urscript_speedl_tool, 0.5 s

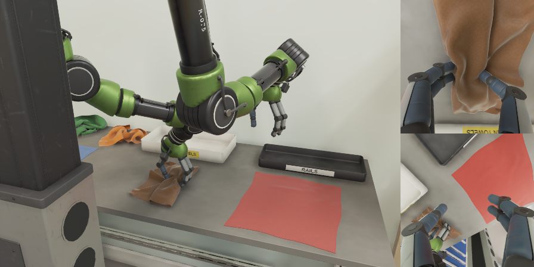R 199 364 973, -1 100 0, 61 1 -79, 75, tips 0 -47 146, 12 46 147, -12 45 147. L -86 547 969, 0 100 -1, -90 0 43, 42, tips 0 30 144, 12 -29 146, -12 -29 146. Base. Camera 566, 0 37 93, 100 0 0

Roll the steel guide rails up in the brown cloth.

speedl(in_tool([0.000, 0.000, -0.001, 0.00, 0.00, 0.02]), a=5) # right
rq_move(102) # right
set_thumb([0.000, 0.000, 0.000]) # right
set_index([0.000, 0.000, 0.000]) # right
set_middle([0.000, 0.000, 0.000]) # right
speedl(in_tool([-0.011, -0.011, 0.000, -0.01, 0.01, 0.54]), a=5) # left
rq_move(201) # left
set_thumb([0.000, 0.000, 0.000]) # left
set_index([0.000, 0.000, 0.000]) # left
set_middle([0.000, 0.000, 0.000]) # left
set_base([0.000, 0.000, 0.000])
